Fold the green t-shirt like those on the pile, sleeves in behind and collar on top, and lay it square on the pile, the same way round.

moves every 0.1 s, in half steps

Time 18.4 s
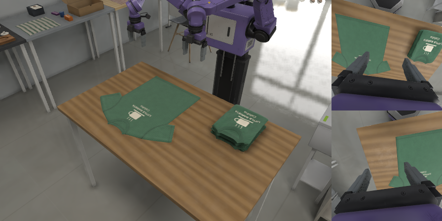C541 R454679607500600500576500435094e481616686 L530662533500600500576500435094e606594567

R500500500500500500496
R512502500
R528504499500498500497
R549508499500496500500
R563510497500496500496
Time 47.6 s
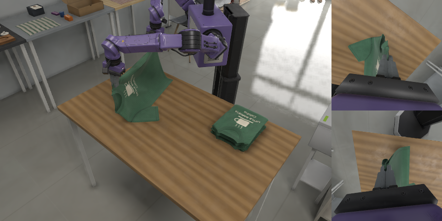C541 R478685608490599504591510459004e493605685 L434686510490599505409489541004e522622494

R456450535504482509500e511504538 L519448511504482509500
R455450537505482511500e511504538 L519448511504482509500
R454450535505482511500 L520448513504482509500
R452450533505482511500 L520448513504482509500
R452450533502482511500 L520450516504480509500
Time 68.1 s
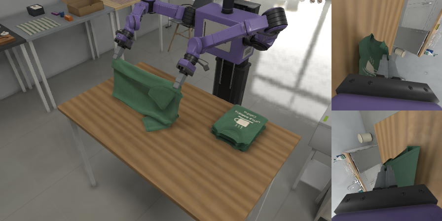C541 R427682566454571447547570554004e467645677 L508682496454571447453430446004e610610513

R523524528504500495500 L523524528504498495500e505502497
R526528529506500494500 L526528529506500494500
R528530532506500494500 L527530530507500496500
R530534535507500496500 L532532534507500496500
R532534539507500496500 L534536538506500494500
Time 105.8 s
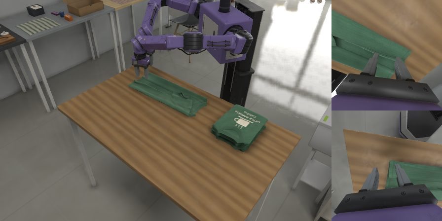C541 R465722620500600501592500460047e488641697 L460717574501600500408501539048e528641530

R511524474498524501500 L454534520501526502500
R510522475498524501500 L456536521498524501500
R509522477500522500500 L459534522499522503500
R509522477500522500500 L464534521499522503500
R509520477500520500500 L466532522501520502500
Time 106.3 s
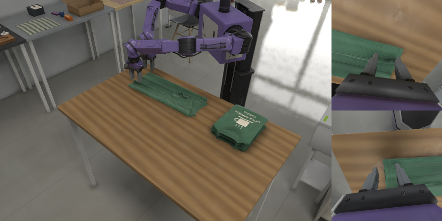C541 R468728614500600500581500442047e487642690 L449726580500600500419500558048e523651542

R509520480500518500500 L469532522500518500500
R506516484500516500500 L474528522500516500500
R503510491 L483518514
R502504496 L492508505499504503500
hold
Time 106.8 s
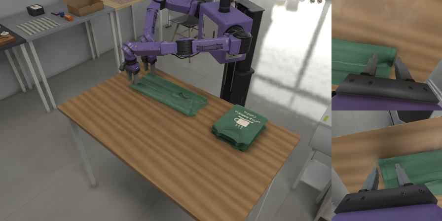C541 R469731611500600500576500435047e486643686 L445731583500600500424500565048e521658552

hold
hold
R503510498 L503508498
R507520496e497514499 L506518494
R507524493 L506524491
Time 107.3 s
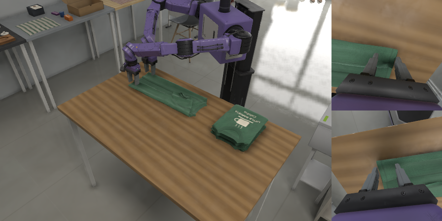C541 R470733611500600500576500435047e485644686 L445733582500600500424500565048e521658551

R506522494 L503524491
R502518496 L503520493
R502516499 L502516496
R502512499 L502512499
R502510499 L500510500
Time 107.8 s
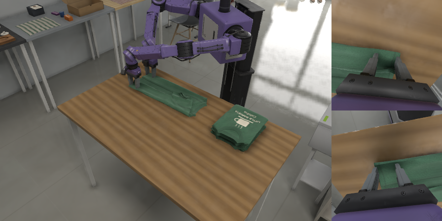C541 R471737610500600500576500435047e485646684 L446737581500600500424500565048e521660550

R500508500 L500508500
R500508500 L500506500
hold
R501506502500500500497 L500504500500500500496
R502506499 L502504499
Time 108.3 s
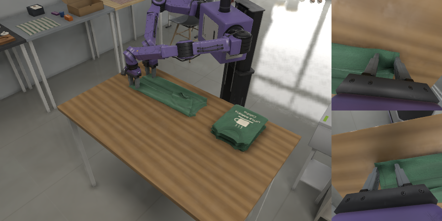C541 R471738610499600500576501435044e485646684 L446738581499600500424500565044e521661551

R503506498499500498495 L502504496500500500496
R505504497 L504504495
R505504497500500500495 L504504495499500498495
R505506497 L506504494
R505506497500500500496 L506504494500500500496
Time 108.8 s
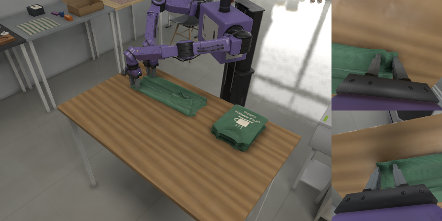C541 R471738609499600500576501435035e485646683 L447738581500600500424500565035e521660549

R505504497 L506504494
R505506497501500497495 L506504494500500500495
R507506496 L504504495
R505506497500500500495 L504504495499500498496
R505506497500500500500 L503504493
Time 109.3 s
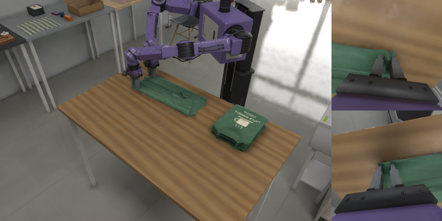C541 R472738608499600500576501435022e485646683 L448738580499600500424500565023e521659547

R505506497500500500495 L505504492499500498495
R507506496 L506504494
R507506496499500498495 L504504495500500500495
R507506496 L504504495
R507506496501500497495 L504504495500500500495
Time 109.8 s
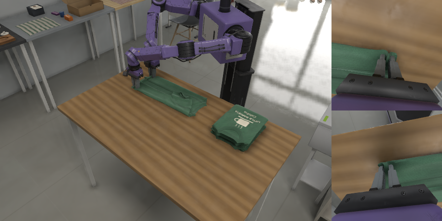C541 R473738607499600500576500435012e485646682 L449738579499600500424500565011e522658545

R507506496 L506504494
R504506495e499508498
R503506498500500500500e499508498 L503504493
R502506499e499508503
hold
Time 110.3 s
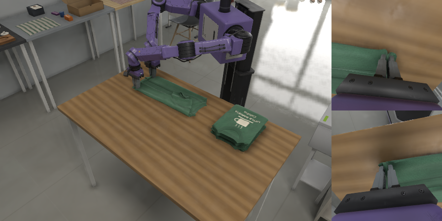C541 R474738607499600500576500435012e485646682 L450738578499600500424500565010e522658543

R502506499499500498495 L499504498500500500497
hold
R502506499 L501504497
hold
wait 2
R502506499502500499495
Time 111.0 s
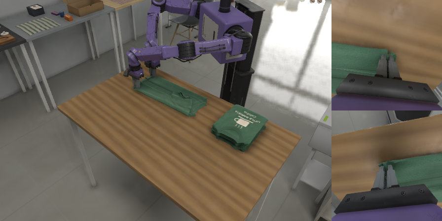C541 R474738607500600500576500435009e485647682 L450738578499600500424499565008e522657543

hold
R502506499
hold
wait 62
R502496499 L499496498
R503486498 L501486497e500500493
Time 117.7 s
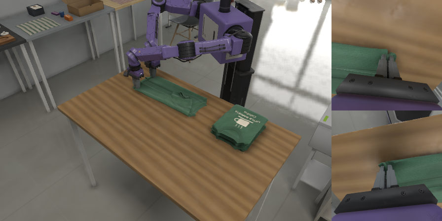C541 R474738607500600500576500435008e485646681 L450738578499600500424499565008e522657543

R503478498 L501476497501500497500e501494494
R503472498498500501500 L503470498e501488490
R505468497 L505466497
R507468496 L507468496
R507464493 L506466494
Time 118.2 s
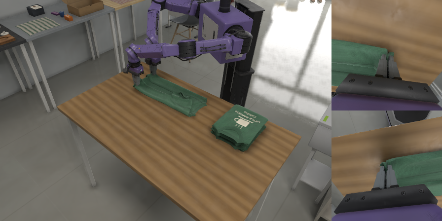C541 R475731606500600499576500435008e485642683 L451731577500600500424500565008e523654540

R507464493 L507464493502500499500
R511462491498500501500e504484502 L511462491
R512462490 L512460490502500499500
R516460487498500501500 L516462487502500499500
R519460485498500501500 L519460485
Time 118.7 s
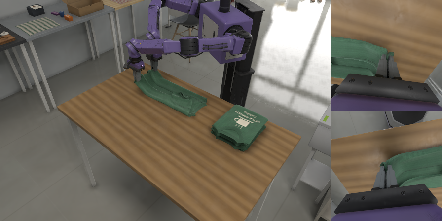C541 R478722604499600498576500435008e486638683 L453722575501600501424500565008e525648535

R522462483498500501500 L522460483502500496500
R523460480498500501500 L523460480
R526460478498500501500e505480490 L526460478
R528460477498500501500e506480487 L529462474502500499500
R533464474e506480484 L533462474503500498500
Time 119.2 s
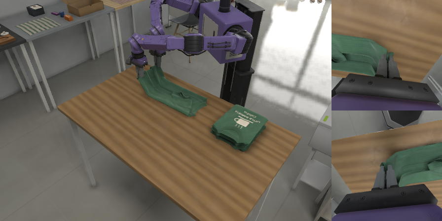C541 R484712599498600497576500435008e488632681 L459712570502600502424500565008e529641527

R535464470498500501500e509476480 L535464473
R537466469e509478473 L537466469
R538468466e509476470 L538468466
R541470464498500501500e510478467 L542470466
R544472462e510480465 L545472463
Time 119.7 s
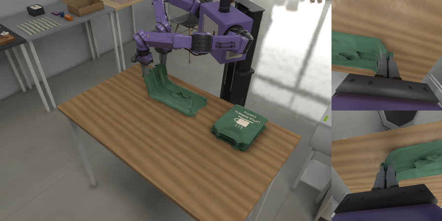C541 R492704591497600496576500435008e490626674 L468704563503600504424500565008e537635517

R549476461e512482459 L546476461
R548478460e512482456 L548480460e544494455
R549482458e514484455 L549482458
R548486457e514488452 L551486457
R550490456500500500500e518488448 L551490457502500499500
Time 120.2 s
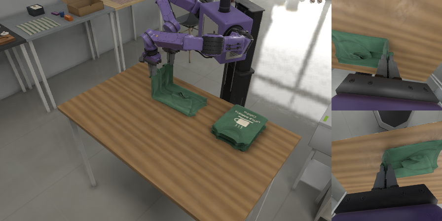C541 R504700582497600496576500435008e493622664 L479699553502600504424499565008e548633506

R553492456501500502500e521488444 L553494456503500501500
R553496456502500503500e526488440 L552496455504500502500
R549500458503500505500e526492440 L549498458502500503500
R532502472 L535502473
R514500489 L514502489501500502500
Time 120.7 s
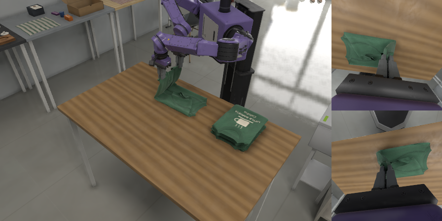C541 R515699572494600498576503435008e499620651 L490699544500600506424496565008e561635497

R500500500500500500500
R498500504
hold
hold
hold
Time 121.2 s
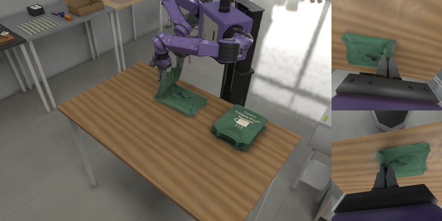C541 R516699572494600498576504435008e499620650 L491699543500600506424496565008e562635496

R502500499 L502498499
hold
hold
hold
hold
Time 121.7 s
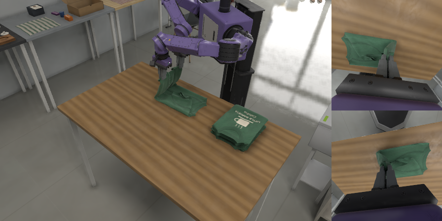C541 R516699571494600498576504435008e499620650 L491699543500600506424496565008e562635496

hold
R499500503500502500500 L498500501 B500500501
B500500503
R498498504 L498500504 B500500505
R498498504 L496500505500502500500 B500500507
R496500505500502500500 L495500508 B500500509
